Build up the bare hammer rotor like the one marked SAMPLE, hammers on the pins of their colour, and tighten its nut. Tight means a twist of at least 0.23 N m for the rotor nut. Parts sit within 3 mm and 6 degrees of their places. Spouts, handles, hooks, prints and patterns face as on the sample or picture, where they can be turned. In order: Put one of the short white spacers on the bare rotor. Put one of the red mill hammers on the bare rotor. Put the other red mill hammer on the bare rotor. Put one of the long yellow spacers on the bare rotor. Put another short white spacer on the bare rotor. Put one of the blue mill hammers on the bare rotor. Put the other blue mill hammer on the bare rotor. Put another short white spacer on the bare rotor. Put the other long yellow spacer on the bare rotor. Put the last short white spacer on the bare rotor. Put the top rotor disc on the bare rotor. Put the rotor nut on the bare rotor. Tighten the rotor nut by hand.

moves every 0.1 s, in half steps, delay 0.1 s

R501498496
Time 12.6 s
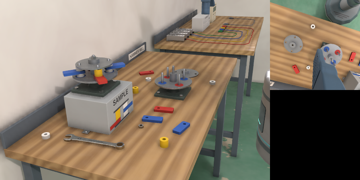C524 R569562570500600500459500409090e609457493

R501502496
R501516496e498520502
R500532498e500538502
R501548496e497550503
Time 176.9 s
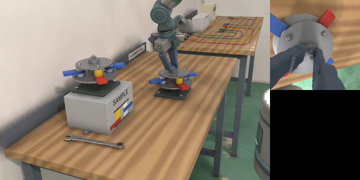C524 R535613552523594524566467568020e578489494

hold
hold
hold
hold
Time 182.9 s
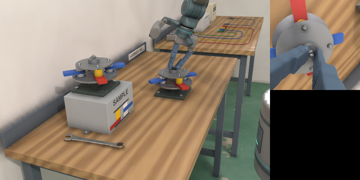C524 R531614551468595503406467508014e593483498

R496506499500520500500
R498506500500520500500
R498506500500522502500
R498506500500522502500
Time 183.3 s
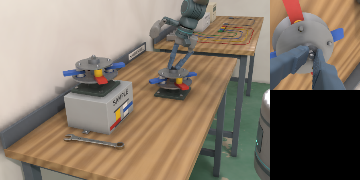C524 R531614551468595508408468520014e593482497

R498506500500520500500
R498506500500516500500
R498506500500514500500
R498506500500512500500
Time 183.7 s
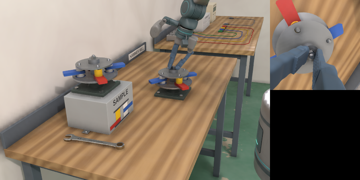C524 R531614551469595511410467530014e593482496

R496506499500510500500
R496506499500508502500
R496506499500510502500
R498506500500510500500
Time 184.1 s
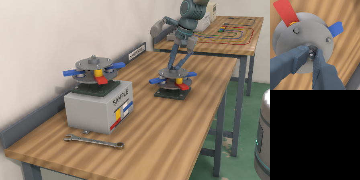C524 R531614551470594513412467535014e593482495

R498506500500510500500
R498506500500510500500
R498506500500510502500
R500498498500500500500
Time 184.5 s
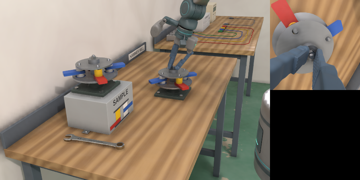C524 R531614551471594514414467539014e593482495

hold
hold
hold
hold
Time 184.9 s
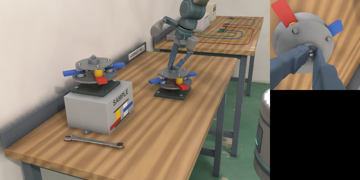C524 R531614551471595514414467539014e593481495

R500496500500500500512
R498490500
R501470496
R510452490500500500535
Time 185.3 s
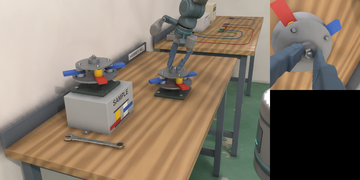C524 R531612552471595514414468539026e594481494

R521422480
R533408468
R545408454
R552422450
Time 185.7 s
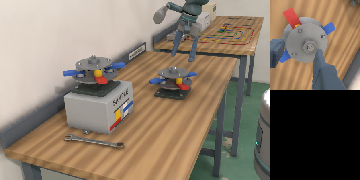C524 R535597547470594514414467539060e602475486

R547442455
R534462466
R516480481
hold
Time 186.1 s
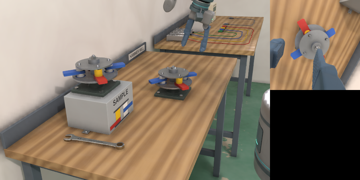C524 R543586539470594515414467539060e614470473

hold
hold
hold
hold
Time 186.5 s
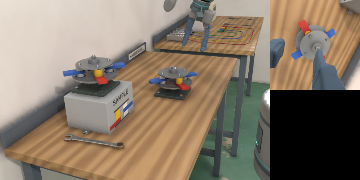C524 R543586539471595514414467539060e615470472

R502498498
hold
hold
hold
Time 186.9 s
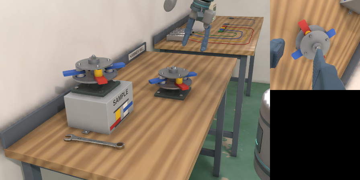C524 R544586539471595514414467539060e615470472

hold
hold
hold
hold
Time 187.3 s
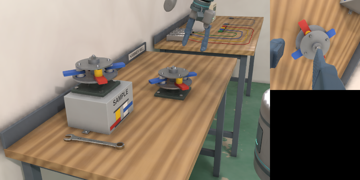C524 R544586539471595514414467539060e615470472

done
